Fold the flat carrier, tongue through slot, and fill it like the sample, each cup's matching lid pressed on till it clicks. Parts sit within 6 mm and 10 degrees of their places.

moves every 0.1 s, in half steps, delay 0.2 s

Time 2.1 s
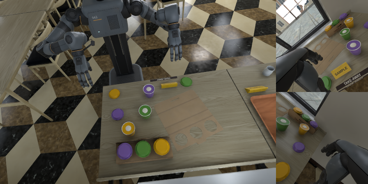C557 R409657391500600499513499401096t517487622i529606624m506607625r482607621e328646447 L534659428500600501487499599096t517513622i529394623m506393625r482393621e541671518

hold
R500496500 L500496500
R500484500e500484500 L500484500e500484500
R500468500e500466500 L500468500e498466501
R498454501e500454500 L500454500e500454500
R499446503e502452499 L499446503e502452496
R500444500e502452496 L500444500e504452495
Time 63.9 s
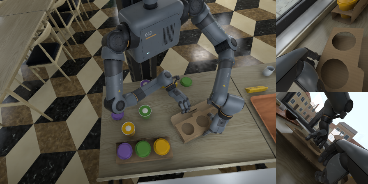C557 R547702351522585452547447429024t517527623i525567624m506567625r486568621e453654342 L577706328495593538526465590067t518509622i529395624m506456575r487459567e606647419

R507510486 L498502497499506503500
R503506491
L499500498498502501500
L500500500
Rt500502500i500498500m500498500r500497500 Lt499499500
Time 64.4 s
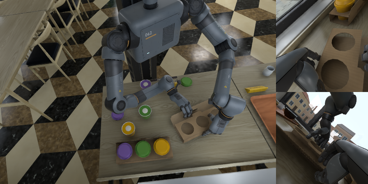C557 R549706347523583449546445431025t517526623i525567624m506568624r486568621e454655342 L576706327494593537531466589067t518509622i529395624m506456575r487459567e606647418

Rt500504500i500496500m500496500r500495500
R500498500m500496500r500495500
Rt500503500i500496500m500496500r500495500
Rt500503500i500496500m500496500r500495500
Rt500503500i500496500m500496500r500495500 Lt498499501
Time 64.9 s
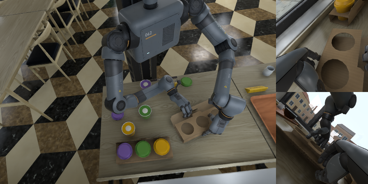C557 R549706347523583449546445430018t517530623i525564624m506564624r486563621e454655342 L576706327494593537532467589067t518509622i529395624m506456575r487459567e606647418

Rt500503500i500496500m500496500r500495500 Lt498499500
Rt500503500i500496500m500496500r500495500
Rt500503500i500496500m500496500r500495500
Rt500504500i500496500m500495500r500495500 Lt499498500
Rt500504500i500495500m500495500
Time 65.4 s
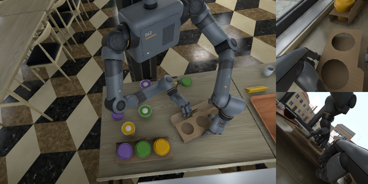C557 R549705347523583449546445430008t517534623i524558625m506558624r487555621e454654342 L576706327494593537531467589068t517510622i529395624m506456575r487459567e606647418

Rt500504500i500495500m500495500
Rt500502499i500498499m500501500r500498500
Rt501507497i500496498m500500499r500499500
R500502500t501512495i500494496m500499498
hold
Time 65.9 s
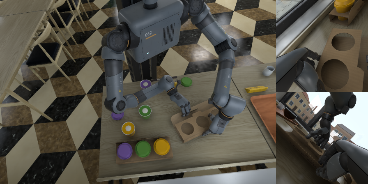C557 R549705347523583449546445431002t517536624i524555625m506554624r487551621e454654342 L576706327494593537531467589067t517509622i529395624m506456575r487459567e606647418

Rt501510497i499492497m500498499r500499500
hold
R500498500499500498500
R502496499
R502496496497500499500
R503492493497500499500
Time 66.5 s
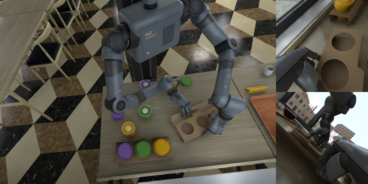C557 R549705347523583449546444431000t517539623i524555624m506553624r487550621e454655342 L576706327494593537531467589067t517509622i529395624m506456575r487459567e606647418

R505488489496500498500
R507486486e505490489
R507488486 Lt500499501
R507490486
R507490486
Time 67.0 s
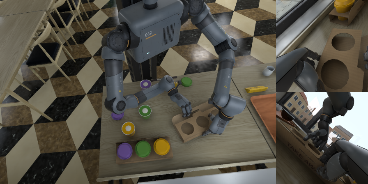C557 R550703344525581447545442432000t517539622i524554624m506553623r487550621e455654341 L576706327494593537532467589067t517509622i529395624m506456575r487459567e606647418

R505494489
hold
Rr500498499
R500500500
hold
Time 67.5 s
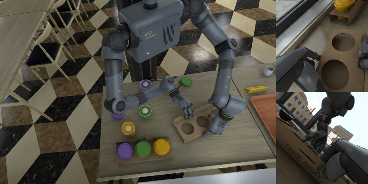C557 R551701342524581447545442432000t517539622i524554624m506553623r487550621e455652339 L576706327494593537531467589068t517509622i529395624m506456575r487459567e606647418

hold
Lt501499500
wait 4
R500500500501504502500 Lt500498500
R501500502504506502500 L498502501
R501500502504504502500 L498502501498502501500t500499500
hold
R502498496503502501500
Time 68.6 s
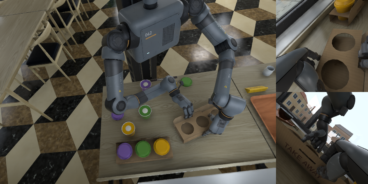C557 R551701342522582447544443430000t517539622i524554624m506553623r487550621e455653340 L576706327494593537531467589067t518509622i529394624m506456575r487459567e606647418

R503496491
R505496489503500501500
R505496489 Li500501500
R504498492501500502500
hold
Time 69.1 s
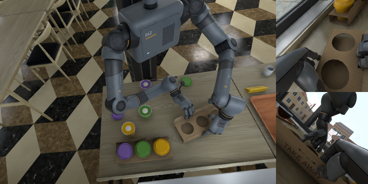C557 R552701341521583449543445428000t517539623i524554624m506553623r487550621e455653340 L576706327494593536532468589068t518509622i529394624m506456575r487459567e606647418

hold
R501500497
Rr500497499
hold
Lt500499500
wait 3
R496504505496500498500 L498504504499502503500
R494508513492500496500
R494508513492500496500 L498504504498502501500
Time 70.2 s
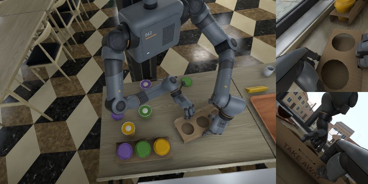C557 R552701340521584450544446428000t517538623i524553624m506552623r487549621e455652339 L576706327494593536532468589067t517509622i529395624m506456575r487459567e606647418

R496504508
Re506498498 L501502502498502501500i500499499
hold
Li500498498
Lt498499500i500497498
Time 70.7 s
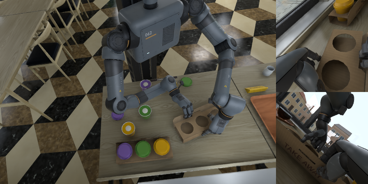C557 R551702343523581446542442430000t517539623i524553624m506552623r487549621e456654341 L576706327493594535533469589066t518509622i529396624m506456575r487459567e606647419

R500500500499500498500 Li500496498
hold
Li500496498
Li500495497
hold
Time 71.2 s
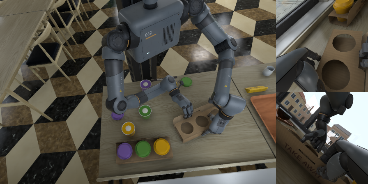C557 R551702343523581446542442431000t517539623i524553624m506552623r487549621e456654341 L576706327493594535533469589067t518509622i529395624m506456575r487459567e606647419

hold
R499498503501502502500 Li500495497
hold
R499498503501502502500 Lt498499500
Li500499499
R501496497503502501500 Li500501500
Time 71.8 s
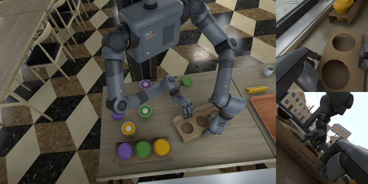C557 R551702343522581446542442430000t517539623i524553624m506552623r487549621e456654341 L576706327493593535533469589068t518509622i529393623m506456575r487459567e606647419

R504494492
R505496489503500501500
R503496491503500501500r500497498
R502498492
hold
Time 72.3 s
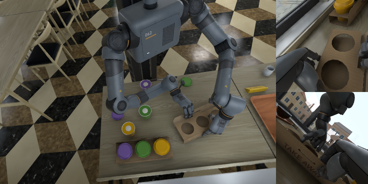C557 R551701342521583448542444428000t517538623i524553624m506552623r487549621e456654341 L576706327493594535533469589066t517508622i529395624m506456575r487459567e606647419

R502500496500500500500
hold
R501498497 Lt500500501
hold
hold
Ri500495498m500500501
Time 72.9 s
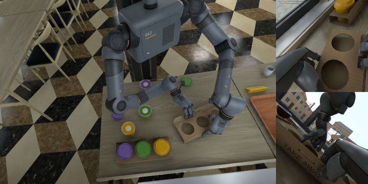C557 R551701342521583449542445428000t517538623i524553624m506552623r487549621e456653340 L576706327493594535532469589067t517509622i529395624m506456575r487459567e606647419

Lt500499500
Rm500499499
Lt501500499
R499502503496498498500m500499499 Lt501500500
R496506508493496497500
R496506508493498497500 L497502502500500500500t500498501i500499499
hold
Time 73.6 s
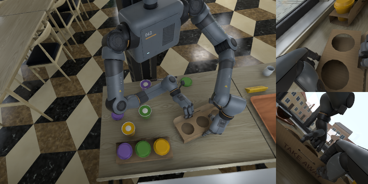C557 R551701342522582448542444429000t517538623i524553624m506552623r487549621e455653340 L576706327493593535533469589067t518509622i529396624m506456575r487459567e606647419

R502498496501500502500
R507492488504500502500 Lt500498500i500497498
R508490483506500501500 Lt500499500
R507492481506500501500 Li500496498
R506496487 Lt500498501i500496498
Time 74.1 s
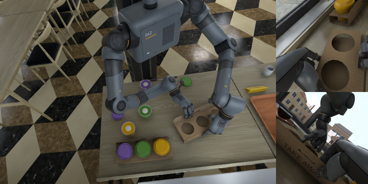C557 R551701342522582448543444430000t517538623i524553624m506552623r487549621e455653340 L576706327493594535532469590067t517509622i529396624m506456575r487459567e606647419

Li500496498
R504498495t502511497
Lt501500500i500497498
Ri500497499
hold
Li500497498
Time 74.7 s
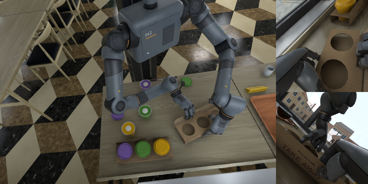C557 R552700340521584449544445428000t516536623i524552623m506552623r487548620e455652339 L577706327493594535531469590066t517508623i529393623m506456575r487459567e606647418

Li500497498
Li500497498
Li500497498
hold
Rt503512496
R501500497496496498500
R502500496
R505496489500498500500e503490491
R507496486
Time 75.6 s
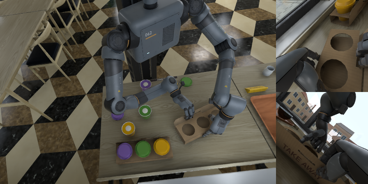C557 R552700340523583449545444430000t517537623i524552624m506552623r487548620e454652339 L577706327493593535532469590067t517508623i529392623m506456575r487459567e606647419

R509496484501500502500r500499499
R508496487
Rt503513496i500498499 Li500500499
Rt503514496r500501500
Li500501500
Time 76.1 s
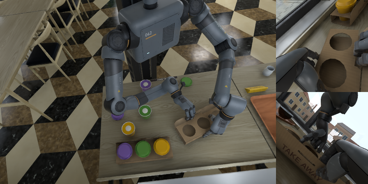C557 R553700339522584450546446429000t517535623i524551623m506552623r487548620e455651338 L577705326493594535531469590068t517508623i529391622m506456575r487459567e606647418

L493506507i500501500
hold
Li500502500
hold
Li500502500
Li500503500
R503498493
R501500497498500497500i500499500 Li500503501
R498502504495500496500
R498502504495500496500 L493506507499504503500
R500500500t502514495 Li500503500
R503498491500500500500 L494504506498504501500i500502500
R508496483504500502500 Li500502500
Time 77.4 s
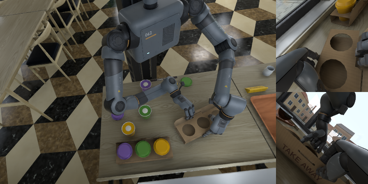C557 R552700340523583449545444430000t517537623i524552624m506552623r487549620e454651338 L577706327493594535531469590068t517509622i529393623m506456575r487459567e606647419

R511494476506500501500t502513496 Lt501499500i500502500
R512494475503500501500 Li500502500
R508496480
R506498484500500500500t502515495i500497498r500501500
hold
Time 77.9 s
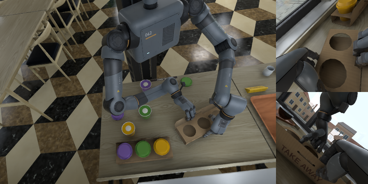C557 R553700338523585452546447429001t516534624i524551623m506551623r487549620e454650338 L577705326493594534530470590068t518508622i529392623m506456575r487459567e606647419

Ri500498499 Lt500499500i500504501
Rt503517495
L489506509
Li500504501
Li499505501
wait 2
R499500496491500497500 L489506509499508503500t499499500
R497502502488498496500e506498498 Lt499498501
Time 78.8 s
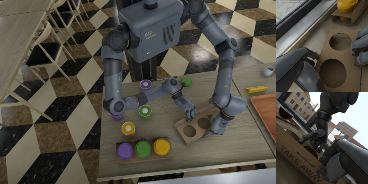C557 R553700337522585453546448428002t515532624i524549622m506551623r487550620e454650337 L577706326493594534530470591068t518509622i529392622m506456575r487459567e606647419

R499502503491498497500 L489506509i500505501
Lt499498501
R506500487500500500500 L493506507499506503500
R509498477503500501500
R511498473504500502500 Lt499498500
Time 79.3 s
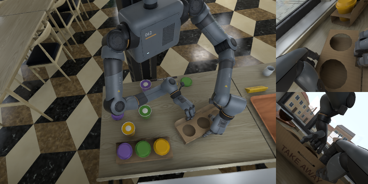C557 R553700339524582449546444432001t515533624i524550623m506551623r487550620e454650337 L577706326492594534531470590068t518510622i529394623m506456575r487459567e606647419

R510498472 Lt498498500
R508498476500502500500
Li500504501
R506500484
hold
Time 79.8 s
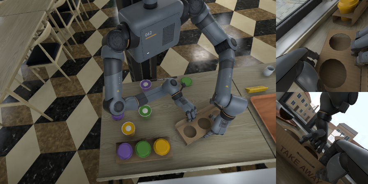C557 R554699336523585452548447429003t515530624i524548622m506551623r487550620e454649336 L578706326492594533530470591068t518509622i529392623m506456575r487459567e606647419

Lt498499500
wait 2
R500500500500500500500 L500500500500500500500
hold
Ri500498499 Li500504501
Rt502513496i500495498 Li500502500
